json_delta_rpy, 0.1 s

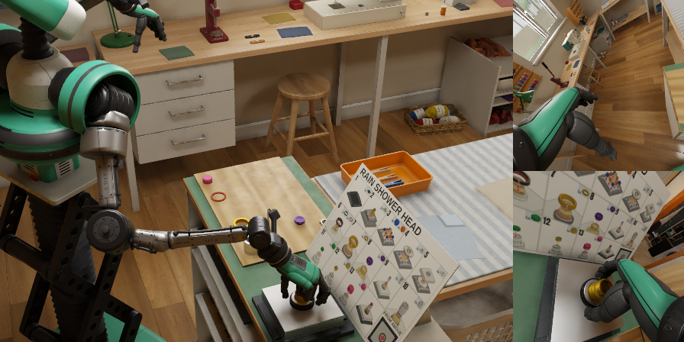R 124 -712 74, 1 2 -100, 47 -88 -1, 64, tips 15 6 125, 24 86 126, 6 86 125, -10 41 61, -22 40 55. L 453 88 404, 0 0 -100, -100 0 0, 96, tips 15 12 123, 21 -106 124, 4 -106 125, -13 -107 122, -28 -104 102. Base. Camera -844 -1313 1189, 66 50 -56, 61 -80 0

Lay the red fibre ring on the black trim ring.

{"right": {"position": {"x": 0.1, "y": -0.1, "z": 12.1}, "grip": 0.69, "ring": {"ring_x": 0.0, "ring_y": -0.5, "ring_z": 1.0}, "little": {"little_x": 0.5, "little_y": -0.5, "little_z": 1.0}}}
